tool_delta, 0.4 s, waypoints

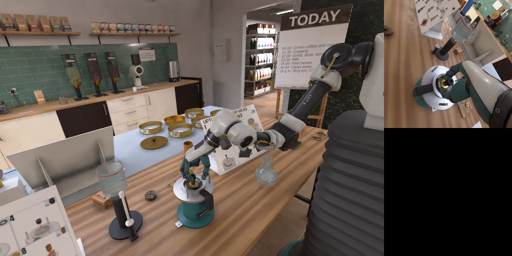R -11 401 527, -1 100 -1, -100 -1 1, 33, tips 15 26 125, 24 67 125, 10 81 128, -10 40 66, -22 39 59. Base. Camera 1380, -3 37 93, 100 7 0

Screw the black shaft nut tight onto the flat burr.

R468532502501499502489t500499500i499500500m495477494r500500499l501499500 B500500498
